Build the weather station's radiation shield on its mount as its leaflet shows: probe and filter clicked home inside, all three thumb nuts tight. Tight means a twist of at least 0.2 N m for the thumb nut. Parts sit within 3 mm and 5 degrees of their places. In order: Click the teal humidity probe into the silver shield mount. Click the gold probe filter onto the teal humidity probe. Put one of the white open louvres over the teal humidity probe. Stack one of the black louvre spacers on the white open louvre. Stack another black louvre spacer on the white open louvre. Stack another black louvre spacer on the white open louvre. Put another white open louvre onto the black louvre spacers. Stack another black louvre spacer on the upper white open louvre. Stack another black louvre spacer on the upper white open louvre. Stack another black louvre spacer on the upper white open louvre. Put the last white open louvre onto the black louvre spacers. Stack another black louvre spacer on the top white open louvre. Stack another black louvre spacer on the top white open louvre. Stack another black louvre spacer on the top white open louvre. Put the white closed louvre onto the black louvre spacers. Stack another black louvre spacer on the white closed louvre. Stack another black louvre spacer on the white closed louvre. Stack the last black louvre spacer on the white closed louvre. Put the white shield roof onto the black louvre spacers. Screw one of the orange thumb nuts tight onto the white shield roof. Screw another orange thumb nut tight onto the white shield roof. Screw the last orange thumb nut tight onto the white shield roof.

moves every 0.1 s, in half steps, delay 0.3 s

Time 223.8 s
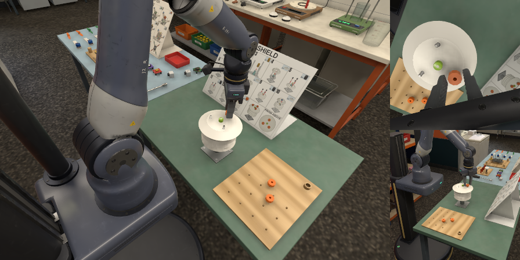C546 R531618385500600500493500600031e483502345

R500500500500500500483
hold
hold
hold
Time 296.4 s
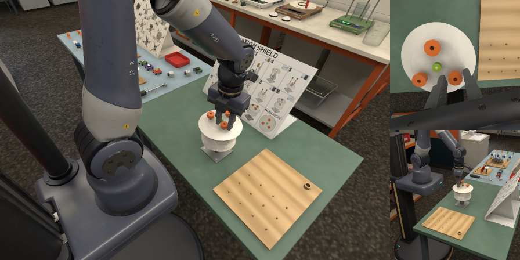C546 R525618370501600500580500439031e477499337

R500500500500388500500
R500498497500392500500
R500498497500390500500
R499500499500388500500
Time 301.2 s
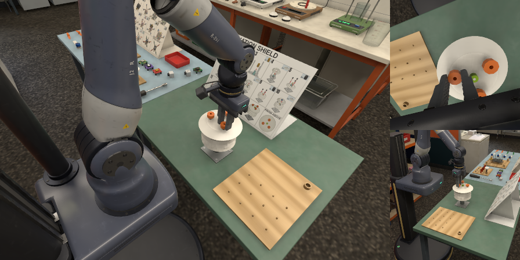C546 R525618370501600500448500585023e477499337

R500500500501610499500
R500500500501610501500
R500500500501610501500
R500500500500612500500
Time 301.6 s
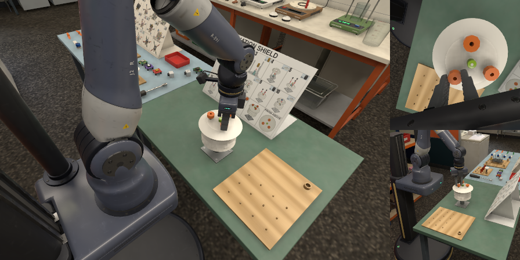C546 R525618370501600500528499596023e477499337

R500500500500610500500
R500500500501612499500
R500500500501612499500
R500500500500612500500
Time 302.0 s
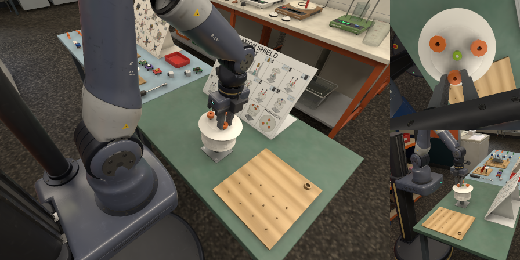C546 R525618370500600500590500545023e477499337

R500500500500600500500
R500500500500558500500
R500500500500520500500
hold
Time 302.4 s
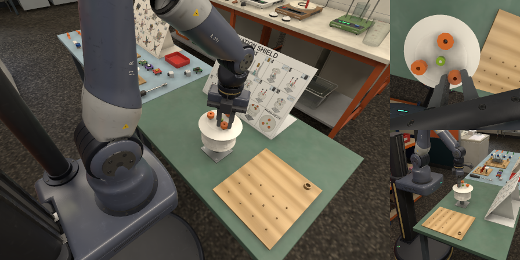C546 R525618370501600501592500462023e477499337

hold
R500500500500500500510
R500500500500500500508
hold
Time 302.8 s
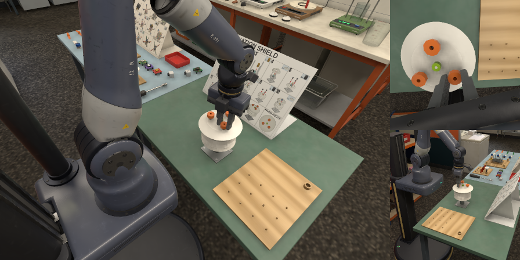C546 R525618370500600500579500439023e477499337

hold
R500500497500488500500
R500500497500448500500
R500500500500410500500
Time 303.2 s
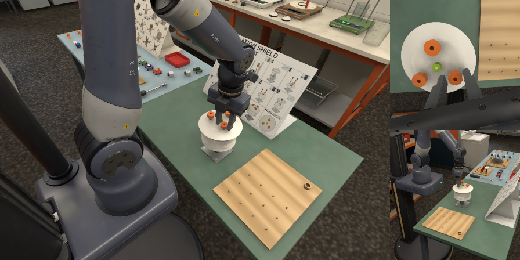C546 R525618370500600500579500439031e477499337

R500498500500394500500
R500498500500388500500
R500500497500388500500
R500500497500390500500
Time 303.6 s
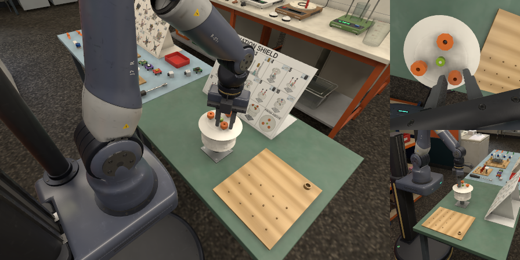C546 R525618370501600500598499481031e477499337

R499500499500390500500
R500498500500390500500
R500500500500388500500
R500500500500388500500
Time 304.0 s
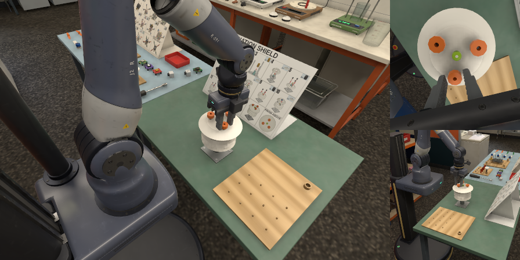C546 R525618370501600500580499560031e477499337

R499500499500390500500
R500498497500392500500
R501498499500390500500
R500500500500388500500
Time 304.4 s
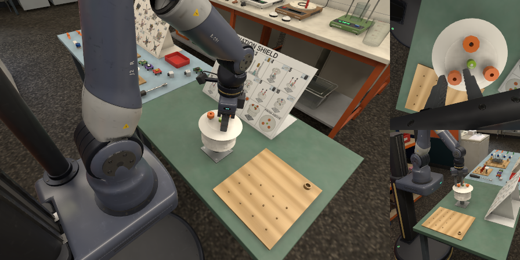C546 R525618370501600501508499600031e477499337

R499500499500390500500
R499500499500390500500
R501500499500392500500
R501500499500390500500
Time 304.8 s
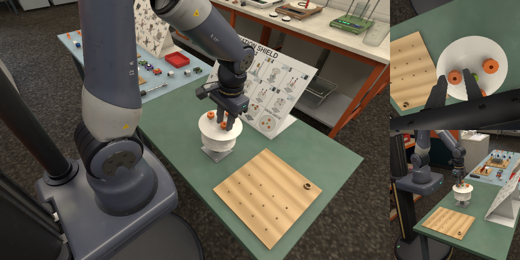C546 R525618370501600501432500573031e477499337

R499498499499390499500
R499498499499388499500
R500500500500392500500
R501500499500390500500
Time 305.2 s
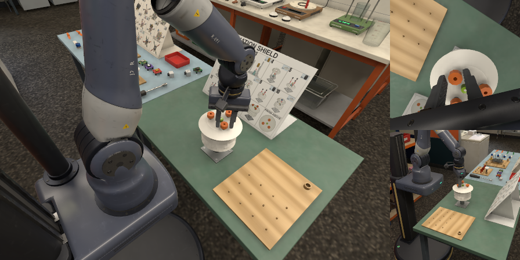C546 R525618370500600501400500498031e478499337

R500500497500390500500
R499500499500390500500
R500500500500390500500
R500498500500400500500
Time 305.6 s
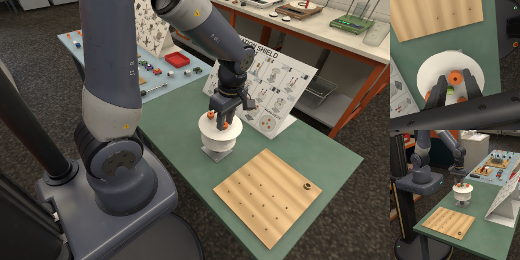C546 R525618370500600501434501425031e478499337

R499498499500442500500
hold
hold
R501500499500500500482
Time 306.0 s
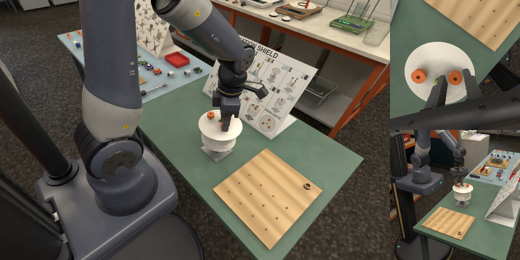C546 R525618370500600500504500400031e478499337

hold
hold
hold
hold
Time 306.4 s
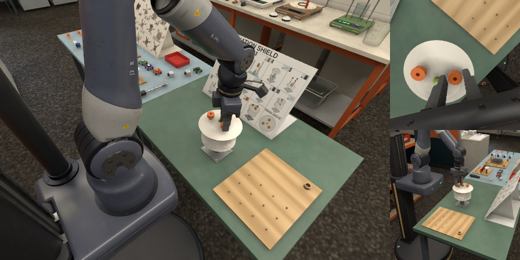C546 R525618370500600500507500400025e478499337

hold
R499500499500546500500
R499500499500592500500
R499500499500608500500
R500500500500612500500
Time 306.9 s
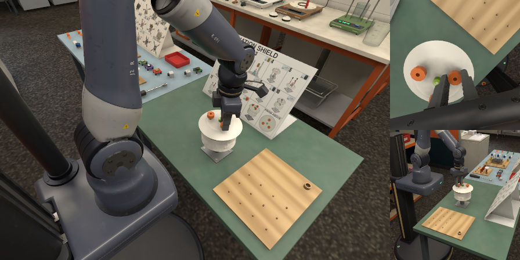C546 R525618370500600500502500400023e478499337

R500500500500610500500
R500500500500612500500
R500500500500610500500
R500500500500608500500
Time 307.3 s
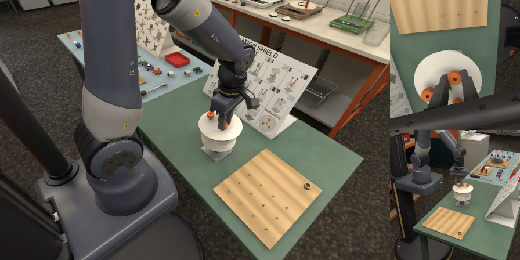C546 R525618370500600500429500430023e478499337

R500500500500610500500
R500500500500610500500
R500500500500610500500
R500500500500612500500
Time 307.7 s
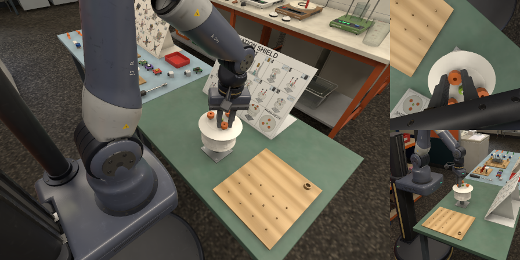C546 R525618370500600501400500506023e478499337

R500500500500610500500
R500500500500610500500
R500500500500612500500
R500500500500606500500
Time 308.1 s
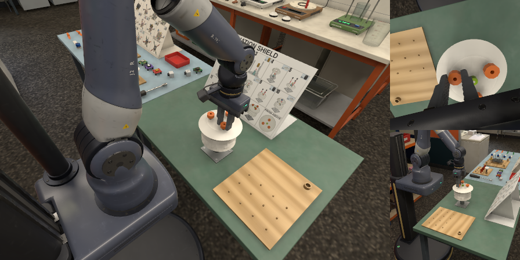C546 R525618370500600501437500578023e478499337

R500500500500582500500
R500500500500558500500
R501500499500548500500
R501500499500544500500
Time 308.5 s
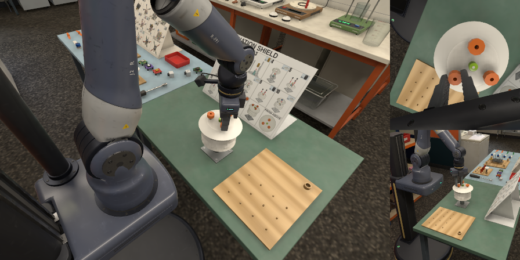C546 R525619370500600501512499599023e478499337

R501500499500546500500
R501500499500546500500
R501500499500546500500
R501500499500546500500
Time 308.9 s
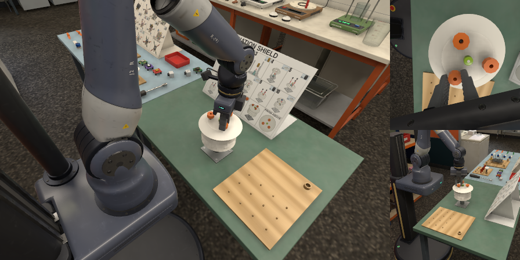C546 R525619370500600501543499590023e478499337

R501500499500546500500
R501500499500544500500
R501500499500544500500
R501500499500544500500
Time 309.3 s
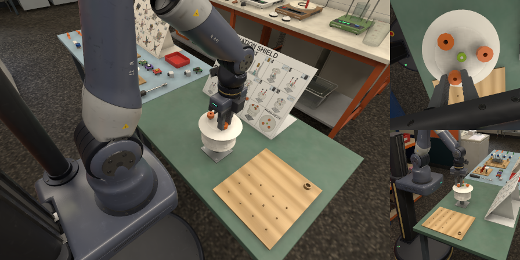C546 R525619370501600501575499566023e477499337

R501500499500536500500
R501500499500524500500
R501500499500500500500
hold
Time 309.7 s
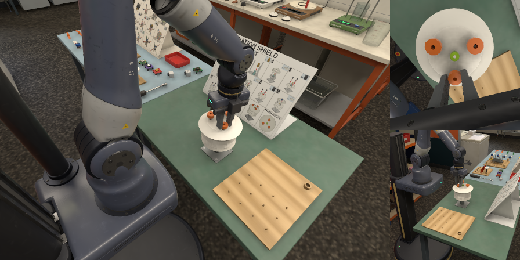C546 R525619370501600501592499539023e477499337

hold
hold
hold
R500500500500502500500
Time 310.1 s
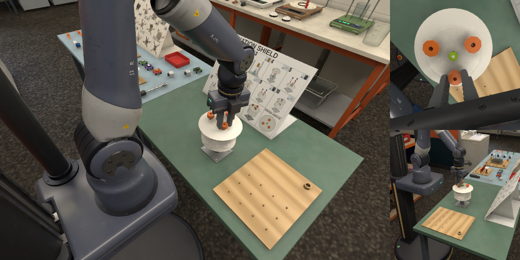C546 R525619370501600501593499537023e478499337

R500500500500516500500
R500500500500530500500
R501500499500524500500
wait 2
R501500499501504499512
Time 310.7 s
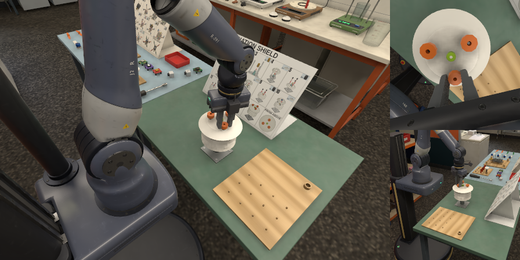C546 R525619370501600501597499525024e478499337

hold
R499500499
hold
hold
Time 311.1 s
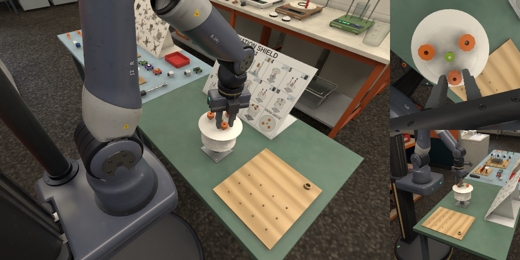C546 R526619370501600501597499522034e478499337

hold
R500486500
R499468499500500500524
R492446491
R482430484
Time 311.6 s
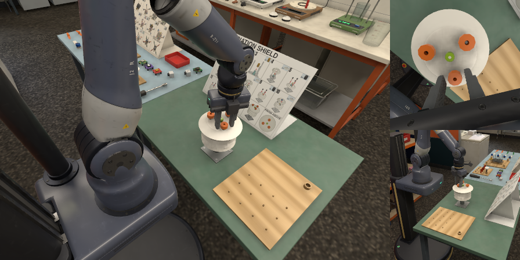C546 R525618370501600501598499522035e477499337

R467428471
R455436460
R453448459
R460456466
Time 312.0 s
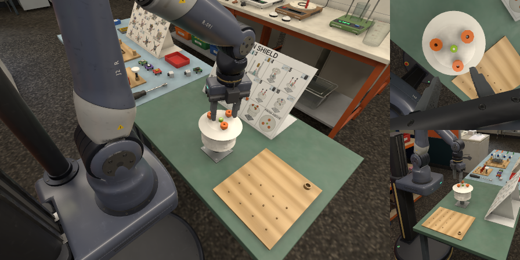C546 R523606368501600501598498522058e469496331

R474470478
R484482485
hold
R500498497
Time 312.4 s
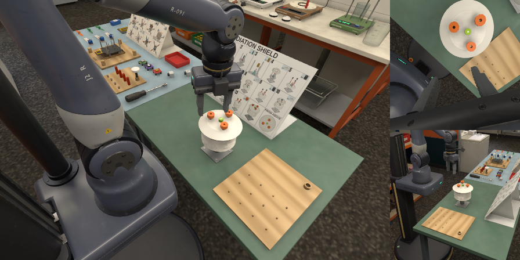C546 R513595360502600502598498522059e453495320

R501500499
hold
hold
hold
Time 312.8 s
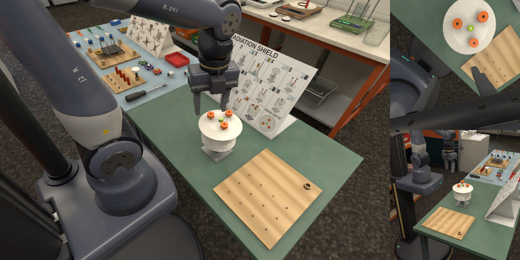C546 R512593359501600501598499522059e449496317

hold
hold
hold
hold
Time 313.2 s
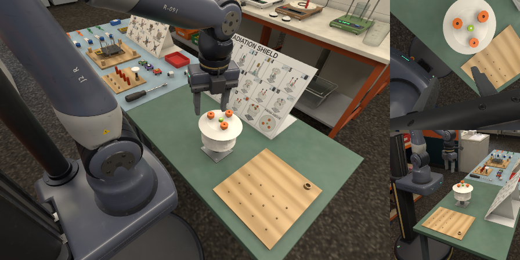C546 R512594359501600501598499522059e449496317

hold
hold
hold
hold
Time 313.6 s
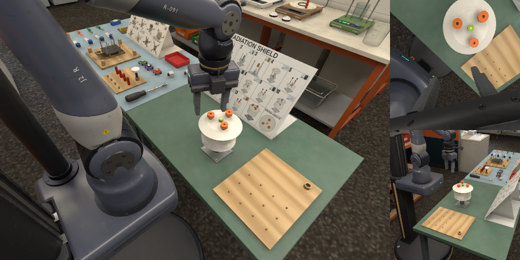C546 R512594359501600501598499522059e449496317

done
